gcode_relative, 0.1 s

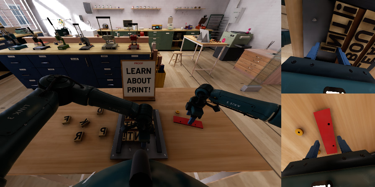R 457 -299 45, 0 0 -100, -97 26 0, 59. L 338 -15 33, 0 0 -100, 100 1 0, 55. Base. Head 0 40. Camera 114 0 530, 77 0 -64, 0 -100 0

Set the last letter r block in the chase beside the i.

T2 G91 G1 X1.1 Y0.0 Z3.0 A0.0 B0.0 C0.0 S63.2
